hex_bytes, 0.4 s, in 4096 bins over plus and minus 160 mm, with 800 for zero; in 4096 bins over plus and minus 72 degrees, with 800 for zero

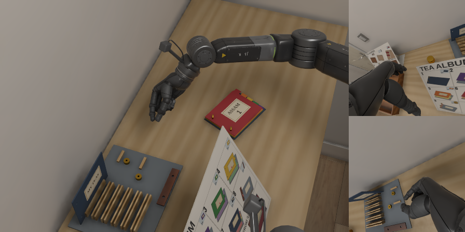R -76 1004 815, -29 46 -84, -57 62 54, 2, tips 15 35 124, 16 60 125, 7 43 74, -10 41 65, -22 39 59. L 31 798 240, 0 100 0, 99 0 13, 96, tips 15 12 123, 21 -106 124, 4 -106 125, -13 -107 122, -28 -104 102. Base. Camera 1116, -2 78 63, 100 2 0

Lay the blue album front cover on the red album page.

B1187EB017DA81C62EFA9800800800800800800800800800800800800800800800800800800800800800000800800800800800800800800800800800800800800800800800800
